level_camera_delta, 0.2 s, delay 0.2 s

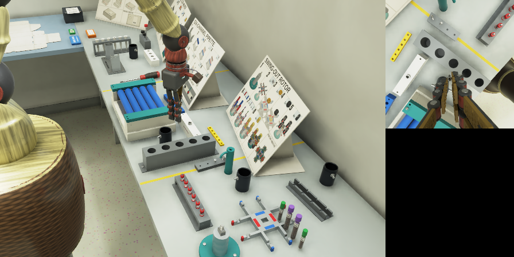R -37 702 1049, 1 100 -1, -47 0 -88, 8. Base. Camera 886, 2 59 81, 100 -3 0

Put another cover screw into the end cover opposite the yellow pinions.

R411500541501440501497 B500500500
